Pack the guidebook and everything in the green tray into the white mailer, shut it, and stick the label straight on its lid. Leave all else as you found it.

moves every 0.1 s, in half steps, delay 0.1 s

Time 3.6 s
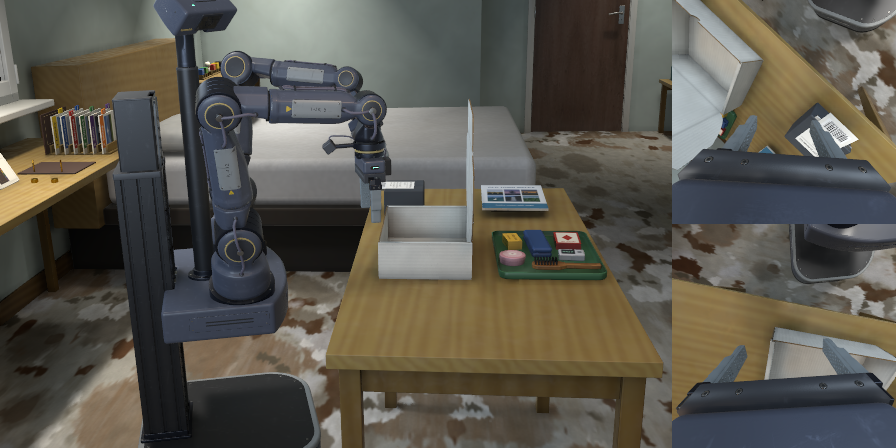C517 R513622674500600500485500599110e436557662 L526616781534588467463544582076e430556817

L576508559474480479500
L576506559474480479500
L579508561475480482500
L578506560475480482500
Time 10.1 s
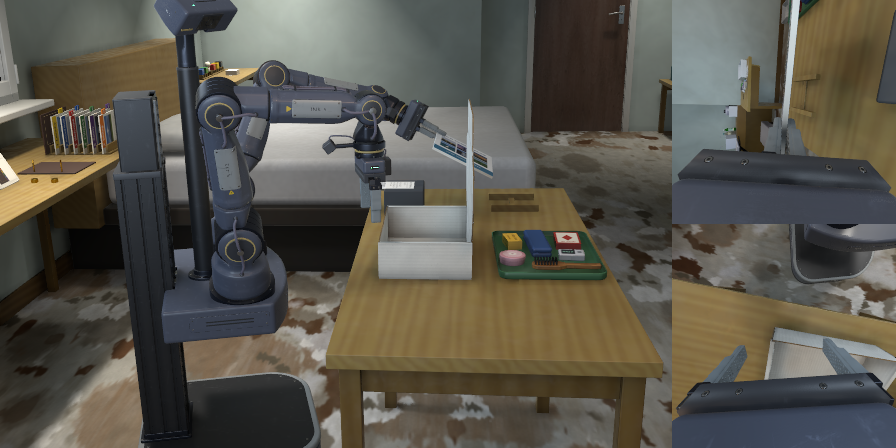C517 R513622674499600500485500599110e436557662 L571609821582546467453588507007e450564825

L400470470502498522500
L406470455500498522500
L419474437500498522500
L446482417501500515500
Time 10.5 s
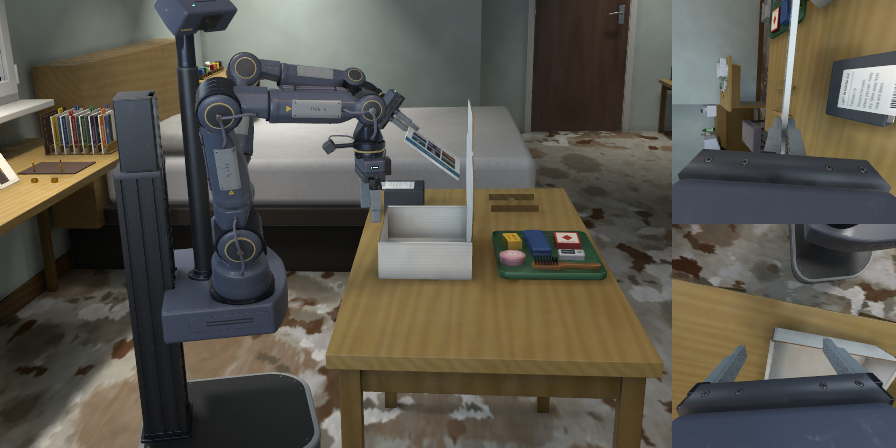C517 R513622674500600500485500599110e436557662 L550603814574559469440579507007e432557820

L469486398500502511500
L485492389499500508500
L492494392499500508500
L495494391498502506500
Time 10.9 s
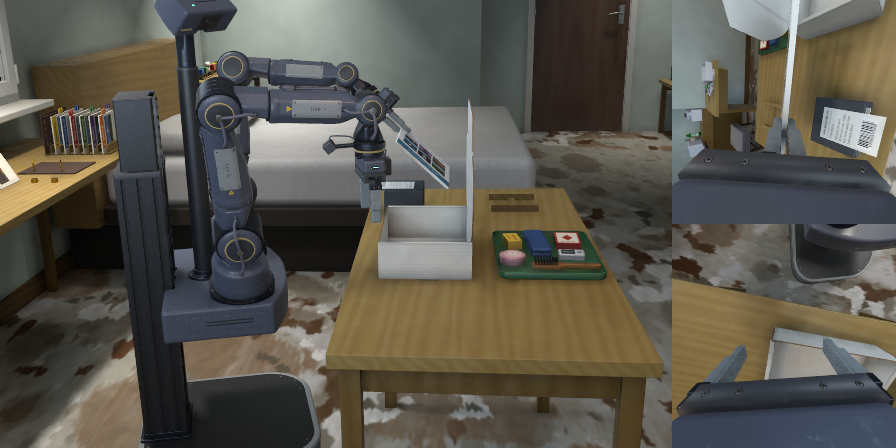C517 R513622674500600500485500599110e436557662 L545601792569566471433574508007e426556818

L495494391498502506500
L495494391498500506500
L494496393500500506500
L494496393500502506500
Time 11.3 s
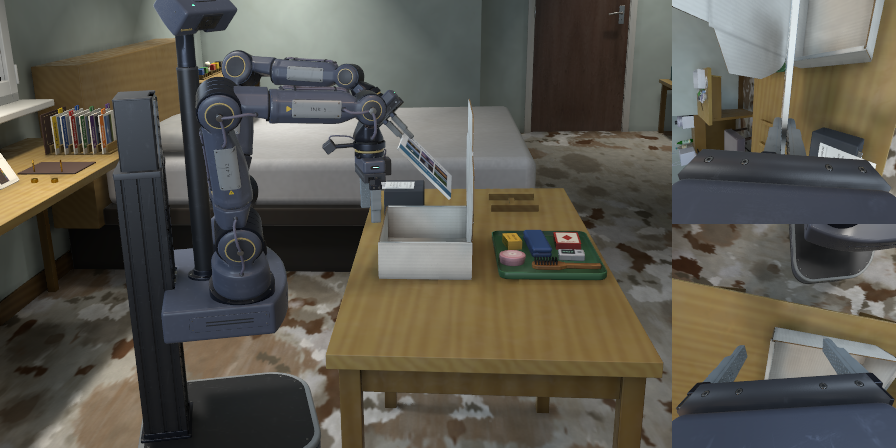C517 R513622674500600500485500599110e436557662 L544601766565570471429569509007e433555812

L494494393498502506500
L494494393498500506500
L493494390498500506500
L495494391500500506500
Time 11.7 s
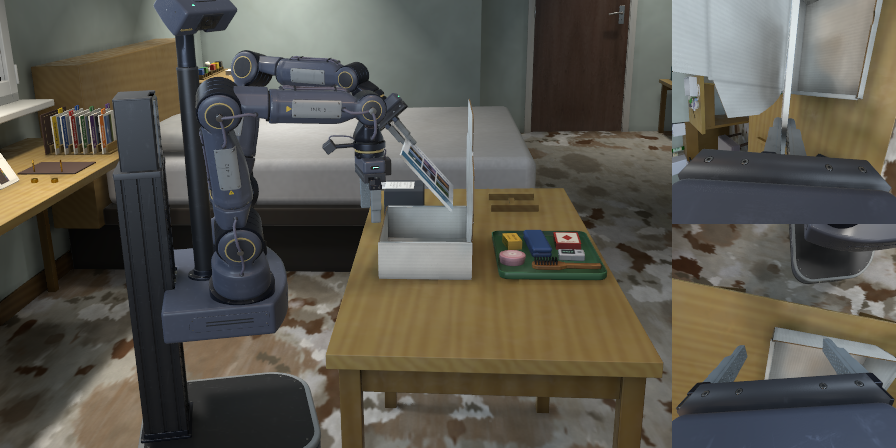C517 R513622674500600500485500599110e436557662 L544600746561573471426566509007e439554805

L495494397500500506500
L494496410
L496496434497502503500
L496496466
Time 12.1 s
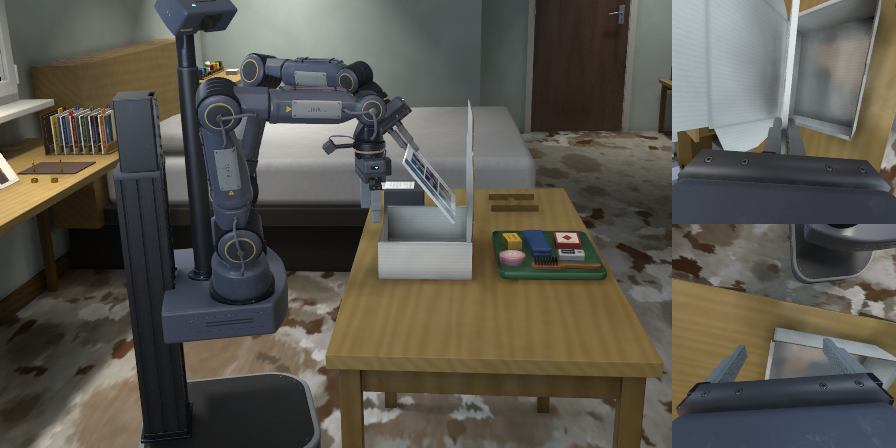C517 R513622674500600500485500599110e436557662 L543600726558576471423563510007e447555793

L498496489
hold
hold
L497498501500498500500
hold
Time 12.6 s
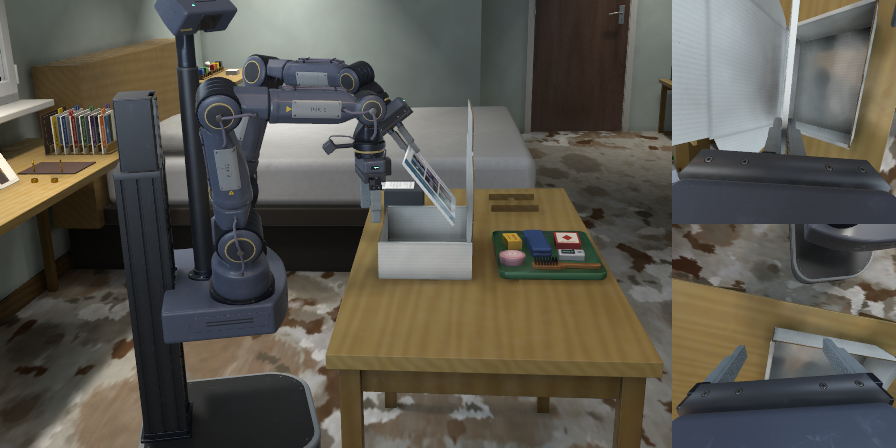C517 R513622674500600500485500599110e436557662 L543599723557576470422562510007e449556790

L506510500499500502500
L522534500501500509500
L535558498501500515500
L542572497501500515500
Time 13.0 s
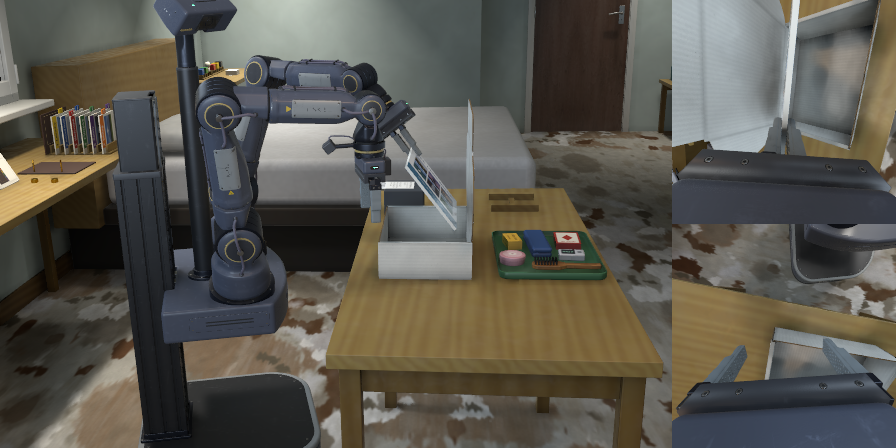C517 R513622674500600500485500599110e436557662 L546605722554580472419558510007e454558786

L536568497500500511500
L523552496500500506500
L513540499499500504500
L509536499
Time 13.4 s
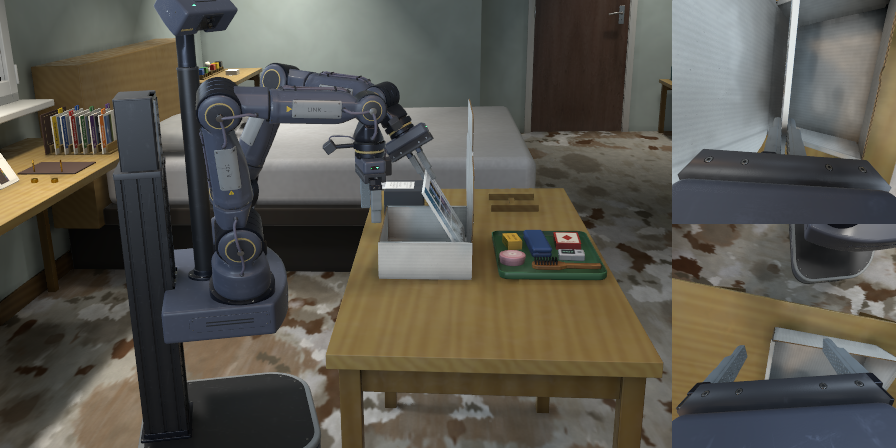C517 R513622674500600500485500599110e436557662 L553618721547584472415551511007e462562783

L504526500500500500540
L500512500500500500540
L497500501500500500540
L497498501498500499540
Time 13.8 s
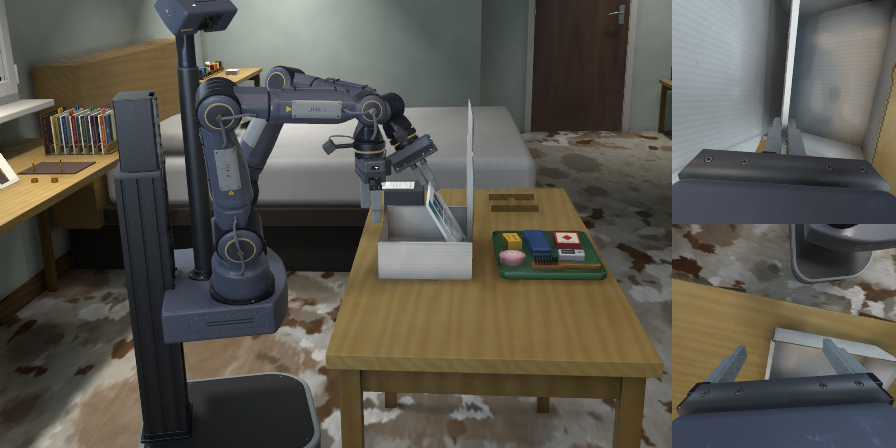C517 R513622674500600500485500599110e436557662 L554623721546584473414550511010e464563782

L499498502498502499540
L499498502500500500540
L499498502500500500540
L497498501500500500536
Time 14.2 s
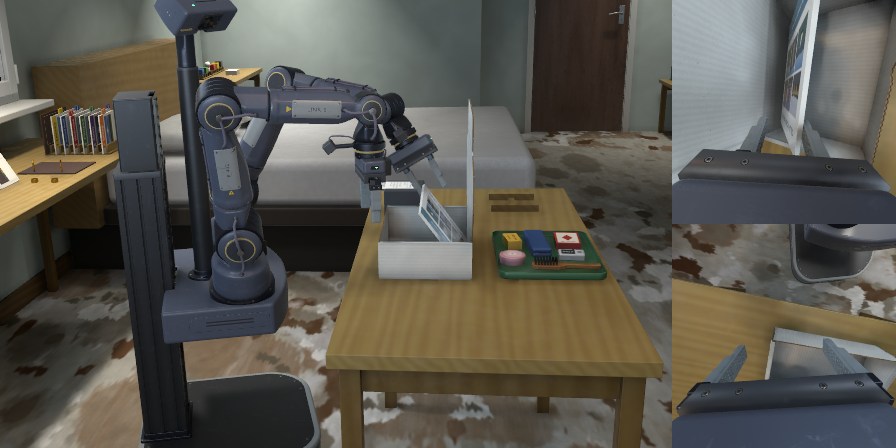C517 R513622674500600500485500599110e436557662 L554623721546584473414550511061e464563782

hold
hold
hold
hold
L493506502504498501500
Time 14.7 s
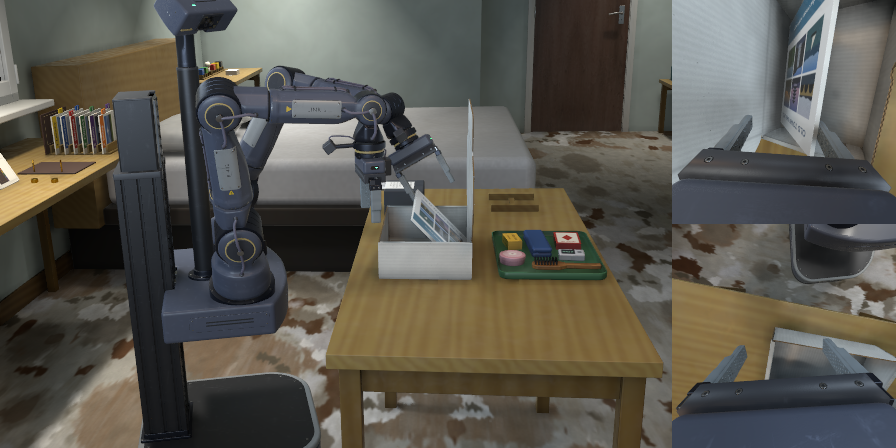C517 R513622674500600500485500599110e436557662 L554623721546584473414550511090e464563782

L485520505509496505500
L479532505513494510500
L476536506515494512500
L477538504516494515500
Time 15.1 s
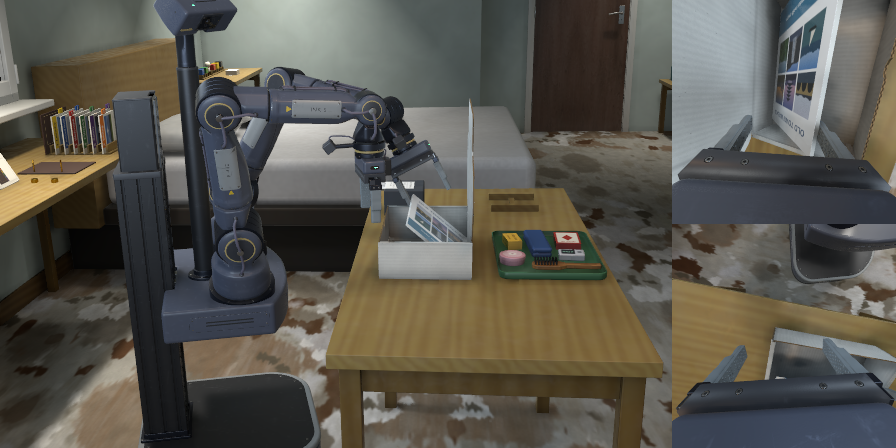C517 R513622674500600500485500599110e436557662 L551628722542588480412545512090e464563780

L478538507513494516500
L479538505513496516500
L478538507512496518500
L479540505511496517500
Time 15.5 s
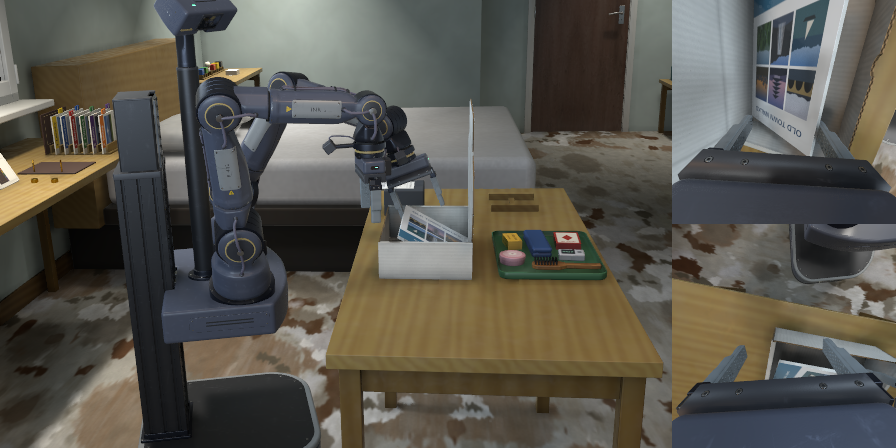C517 R513622674500600500485500599110e436557662 L546638723531595492406531513090e467566773

L481542505508498518500
L481542504505500519500
L483542504505500521500
L486534503504500519500
